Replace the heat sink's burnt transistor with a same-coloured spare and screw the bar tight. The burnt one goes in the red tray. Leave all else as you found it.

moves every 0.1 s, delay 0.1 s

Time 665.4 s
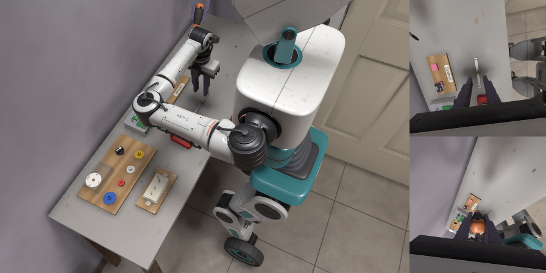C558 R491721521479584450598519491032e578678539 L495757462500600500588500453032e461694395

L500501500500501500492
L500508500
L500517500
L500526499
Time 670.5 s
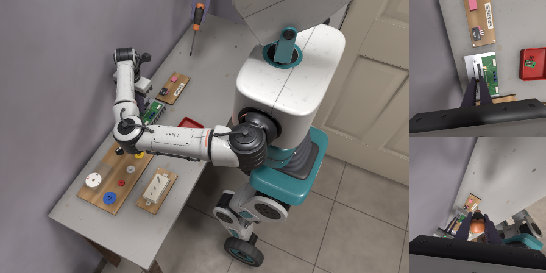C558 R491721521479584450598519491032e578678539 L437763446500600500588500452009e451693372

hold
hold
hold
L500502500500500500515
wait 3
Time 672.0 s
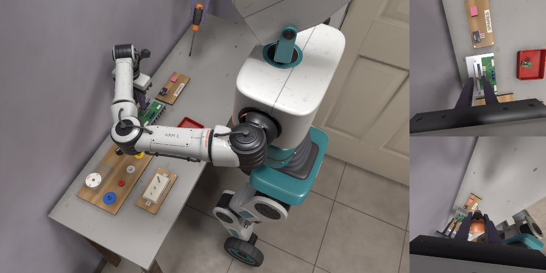C558 R489721519479585451598519491032e576678539 L438755447500600507589503454024e450690368

R476498466507501498500 L512481502520498497500
R473497461508501498500 L514482501523498496500
R472497460508500498500e465490493 L515481502524498496500
R472497460508500498500e461487490 L515481502525497496500
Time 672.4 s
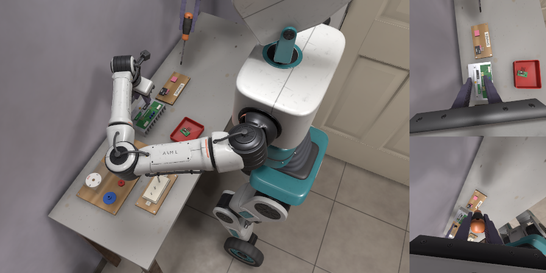C558 R480720505481590460598517492032e568676538 L443748447503594534590512458045e449693353

R471497459508500497500e458488486 L515481502525497495500
R471497459508501498500e454486481 L515481501525498495500
R471497459509501498500 L515480501525499495500
R472496460509500498500 L515478500525499495500
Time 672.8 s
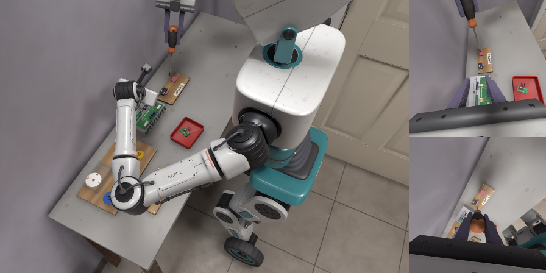C558 R467719487485595472599513494032e549671532 L449739448507574566593520468046e454699332

R472497459508500498500 L515478500525498495500
R471497460508501498500 L515478500525498494500
R471497460508501498500 L516478499525499494500
R472496459508500498500e460485451 L515477498525500494500
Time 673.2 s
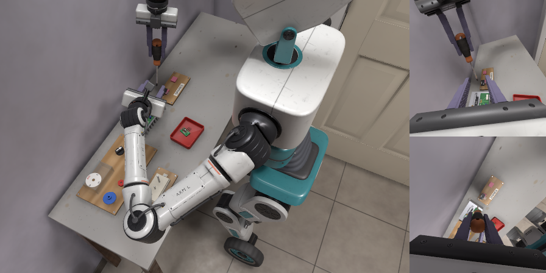C558 R453718467490599487599509495032e525664513 L457728447510540591595523480046e466705312

R472496459509500498500e464487446 L514477498525500495500
R472497461509500498500e468490441 L514478498524499495500
R476501466507500498500 L512481497521499495500
R482507473505500499500 L509485497517500496500
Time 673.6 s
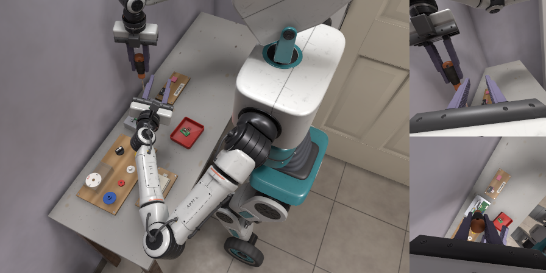C558 R443717452494600498600506495032e513660494 L462720446511510599597521487046e474713308

R488511483503500500500 L506490498511500498500
R494513492 L503495499506500499500
R498510498
R499505500500500500500
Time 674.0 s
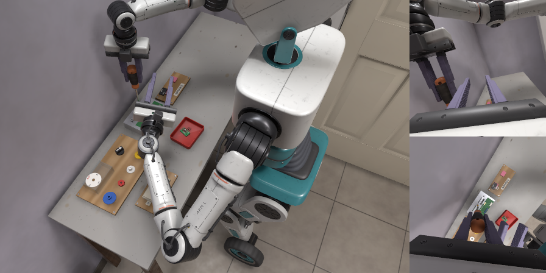C558 R439722446495600502600505496032e508662480 L464716445510495599598520491046e484725309

L501500501
hold
hold
hold
R500503500
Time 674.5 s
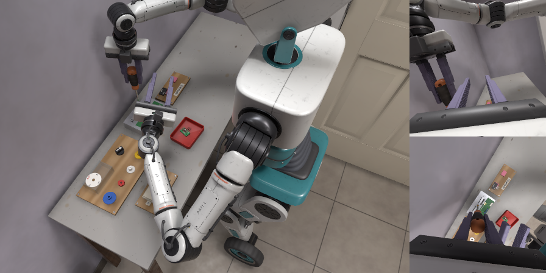C558 R438722446495600502600505496032e508663480 L464716446511495599598520490046e484725309

R500506500
R501510501
R501511501
R500510500
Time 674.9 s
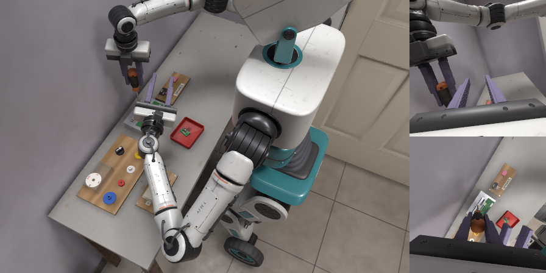C558 R439725446495600502600505496032e508664481 L464716446511495599598520490046e484725309

R500506499
R500504499
hold
hold
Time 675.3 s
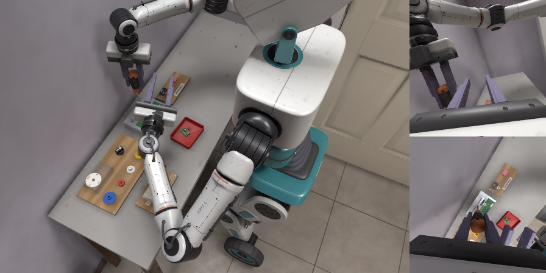C558 R439727446494600502600506496032e508665481 L464716446511495599598520490046e484725309

R500503500499515500500
R500503500499531501500e500497499
R500503500498537501500
R500502500499533501500
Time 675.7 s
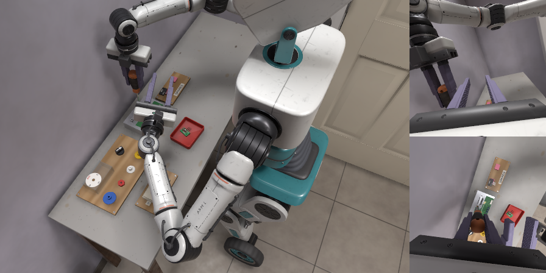C558 R439727446494600503594506467032e508664481 L464716446511495599598520490046e484726309

R500497500500513500500
R500492500501489500500
R500493501502466499500
R499497501502449498500e501499499
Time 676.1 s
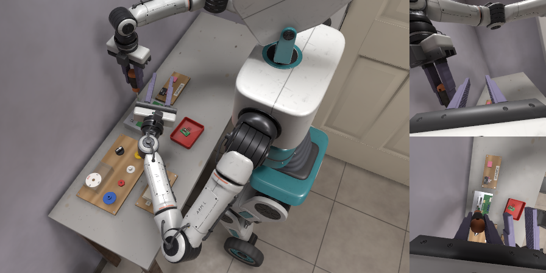C558 R439725446494600503595506471032e508664481 L464716446511495599598520490046e484726309

R499500500502442498500
R499499500503440499500
R500500500503440499500
R500500499503441499500e500499500
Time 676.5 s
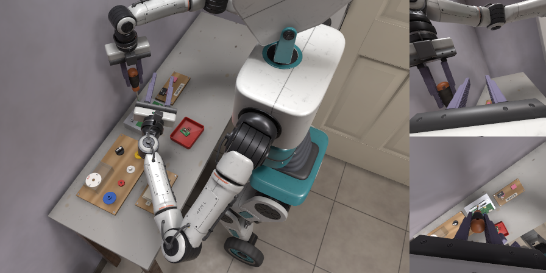C558 R438725446494600502589504546032e508664481 L464716446511495599598520490046e484726309

R499500500503441499500
R499499500503440498500
R500500499503440498500
R500500499503440499500e500499499
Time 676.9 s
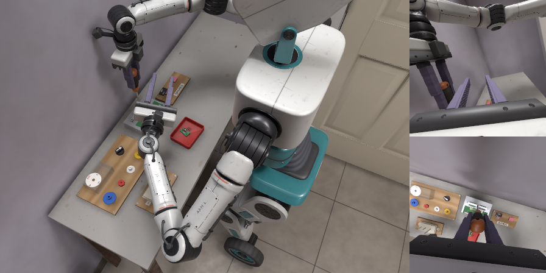C558 R438725446495600501520499598032e507665480 L464716446511495599598520490046e484725309

R500500499503440499500
R500499499503440499500
R500501499503440499500
R500503499503445499500
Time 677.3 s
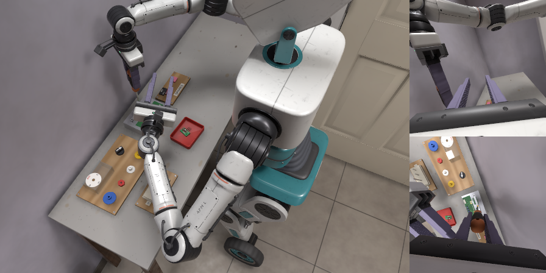C558 R438725445496600502428496569032e507666479 L464716446511495599598520490046e484725309

R500506500e500501500
R500507500500500500500
R500504500499527501500
R500502500498545501500
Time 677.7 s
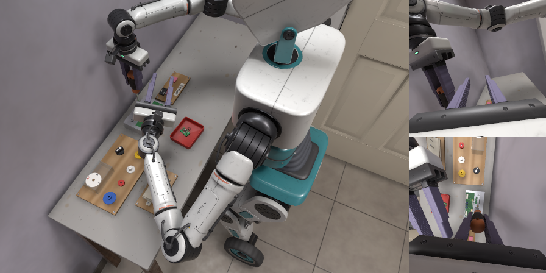C558 R438727445495600502417495556032e507667480 L464716446511495599598520490046e484726309

R500502501497552501500
R500502501496553501500e501497503
R500502501496554501500
R500502501497554501500
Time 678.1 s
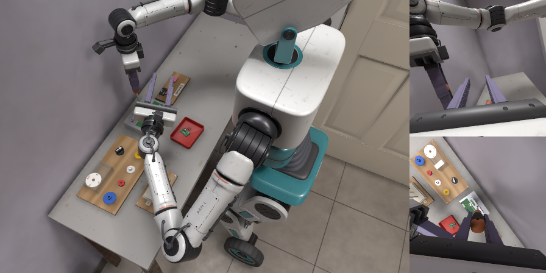C558 R438727446495600502489498599032e507666480 L464716446511495599598520490046e484726309

R500502500497554501500
R500502500497554501500
R500502501497554501500e500499501
R501502500497554501500
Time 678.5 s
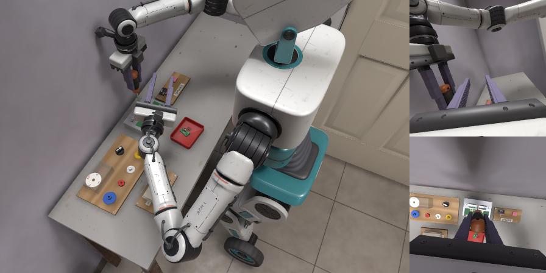C558 R438727446495600502564502577032e507666481 L464716446511495599598520490046e484725309

R501502500497554501500
R501502500497553501500e501497501
R500502500497553501500
R500502500498553501500
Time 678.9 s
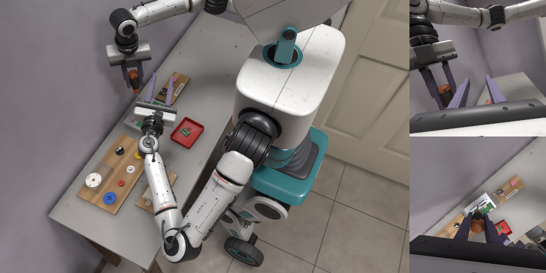C558 R438727446495600502600505508032e508665481 L464716446511495599598520490046e484726309

R501502500498554501500
R501501500498549501500e501496500
R500497500499523500500
R500492500500492500500
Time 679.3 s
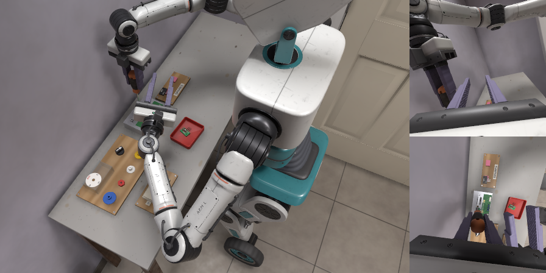C558 R439727446495600503586506449032e508664480 L464716446511495599598520490046e484725309

R500492500502465499500
R500496501503448499500
R499500500503442499500
R499500501503441499500e500500501
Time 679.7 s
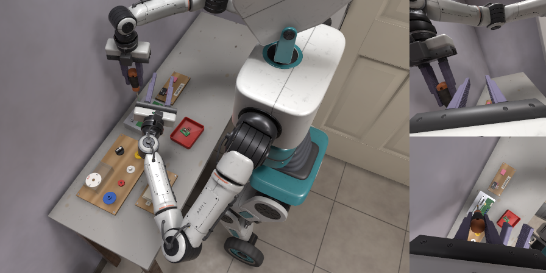C558 R438725446494600502599505514032e508665481 L464716446511495599598520490046e484725309

R499500501503440498500
R499499500503440498500
R500500499503440498500e499502498
R499500500503440499500
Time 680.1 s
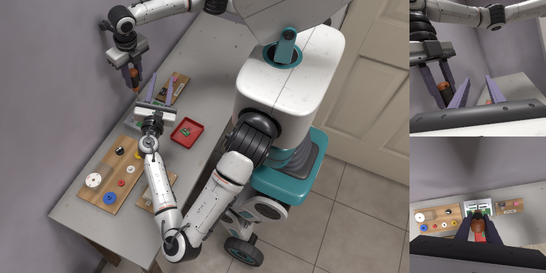C558 R438725446495600502560501580032e507665480 L464716446511495599598520490046e484725309

R499500499503440499500
R500500499503441499500e500499499
R500500499503441499500
R500499499503440498500
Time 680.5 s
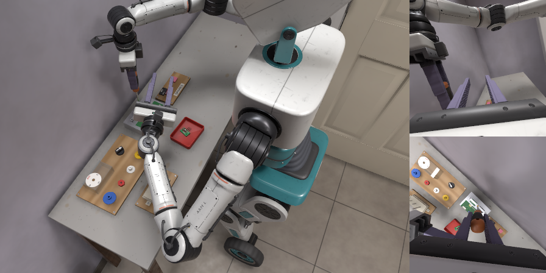C558 R438725446495600502476497597032e507666480 L464716446511495599598520490046e484725309

R500501499503440498500
R500503499503445499500e500501500
R501506500501470500500
R500507500500496500500
